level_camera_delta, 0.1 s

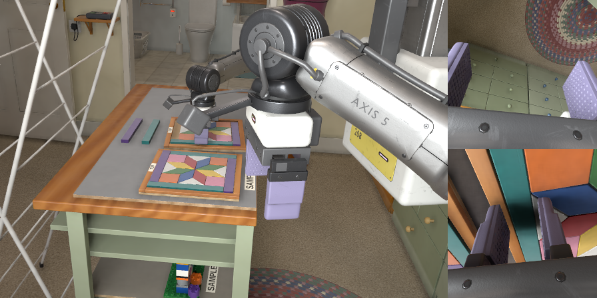R -42 519 1227, 0 100 0, 0 0 100, 32. L 68 263 482, 0 100 0, -16 0 99, 94. Base. Camera 1419, 2 41 91, 100 -5 0

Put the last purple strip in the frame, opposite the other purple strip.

R498487500500498500500 L500500500 B500500500
